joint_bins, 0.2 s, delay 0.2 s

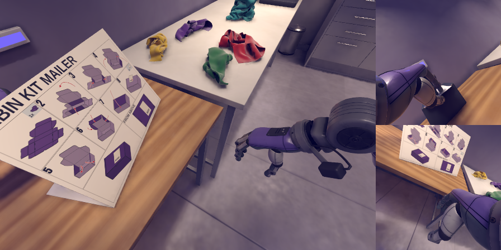R joints 65 71 -45 133 74 -59 6, 389 -174 54, -11 1 -99, 65 76 -6, 63, tips 15 8 124, 21 86 125, 4 86 126, -12 86 122. L joints -52 123 45 88 -8 -60 131, 668 460 83, 59 35 -72, -62 -37 -69, 8, tips 15 -34 124, 21 -57 125, 4 -56 126, -13 -57 121. Torso joints 351. Base. Head 0 49. Camera 186 0 447, 65 0 -76, 0 -100 0

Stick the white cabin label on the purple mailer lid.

141 115 129 124 135 112 124 139 128 129 128 128 126 128 128 126 128 128 126 128 130 127 128 129 129 129 126 0 128 129 128 128 129 128 128 129 128 128 129 128 128 128 128 128 128 128
